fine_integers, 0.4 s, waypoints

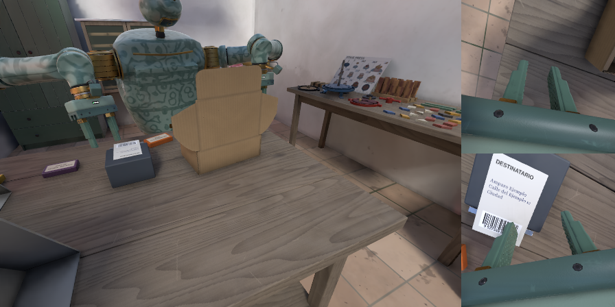R 472 -311 112, 28 5 -96, 47 -88 9, 59. L 499 255 133, 9 -1 -100, -5 -100 0, 28. Base. Camera 1139 -308 365, -73 48 -48, 55 83 -1
47163,-31082,11224,29958,7693,4432,5914,49924,25505,13252,31307,-770,1388,2798,0,0,0

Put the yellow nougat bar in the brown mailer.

43532,-41742,11346,28891,11487,2967,7409,49914,25521,13251,31329,-758,1363,2798,33,-16,5
